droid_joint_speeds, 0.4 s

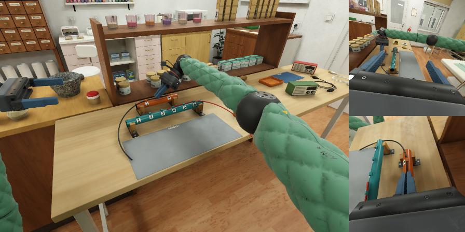R joints 86 -14 -86 28 -46 95 -97, 866 342 929, -59 50 -63, 64 77 1, 3. L joints 10 32 50 131 -70 89 -24, 490 498 1111, 61 -79 -7, -79 -61 -5, 110. Torso joints 562. Camera 147 33 1339, 79 24 -57, 29 -96 0

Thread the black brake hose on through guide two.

[0.00, 0.08, 0.01, 0.05, 0.00, -0.09, 0.09, 1.00, 0.00, 0.00, 0.00, 0.00, 0.00, 0.00, 0.00, 0.00, 0.000]
